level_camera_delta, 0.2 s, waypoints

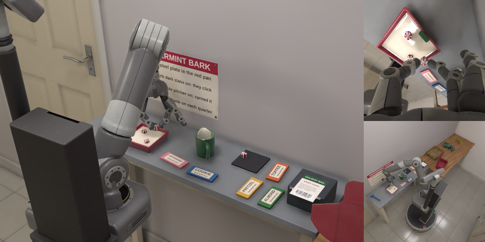R -143 965 1614, 4 98 -17, 98 0 22, 16, tips 0 -22 176, 30 95 176, 0 18 178, -30 100 175. Camera 1049, -2 51 86, 100 5 0

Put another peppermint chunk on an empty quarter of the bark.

R489522511500510500487t500507498i500500500m500490496r500500500
